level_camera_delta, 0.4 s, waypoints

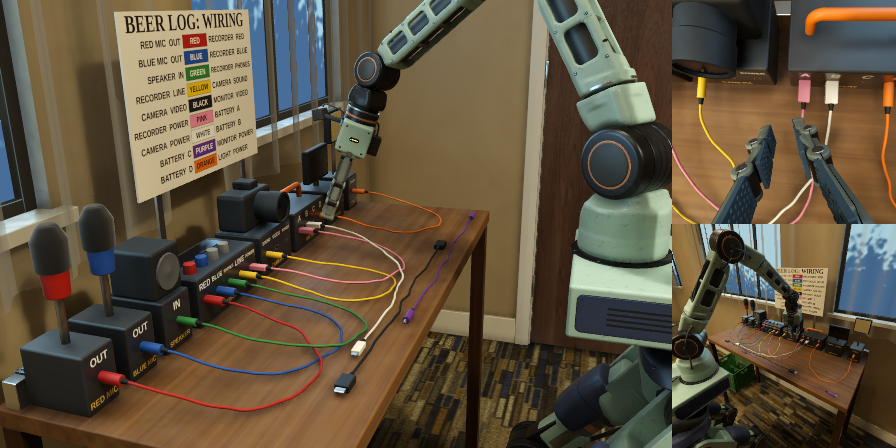R -23 372 1294, -35 94 3, 6 0 100, 24. Base. Camera 480, -1 30 95, 100 3 0

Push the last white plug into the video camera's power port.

R517493349499442501500
